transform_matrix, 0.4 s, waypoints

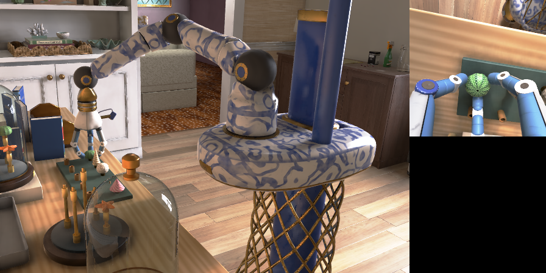R 405 -414 40, 0 0 -100, 34 94 0, 36, tips 0 -26 146, 23 13 147, -22 13 147. Base. Camera 731 856 547, -49 -81 -33, -86 51 4
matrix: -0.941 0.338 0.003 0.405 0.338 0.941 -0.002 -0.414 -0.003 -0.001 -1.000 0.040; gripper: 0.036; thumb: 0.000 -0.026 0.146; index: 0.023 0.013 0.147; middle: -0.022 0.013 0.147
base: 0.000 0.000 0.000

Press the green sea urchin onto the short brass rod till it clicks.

matrix: -0.941 0.338 0.002 0.405 0.338 0.941 -0.002 -0.413 -0.003 -0.001 -1.000 0.054; gripper: 0.019; thumb: 0.000 -0.013 0.142; index: 0.006 0.003 0.139; middle: -0.006 0.003 0.139
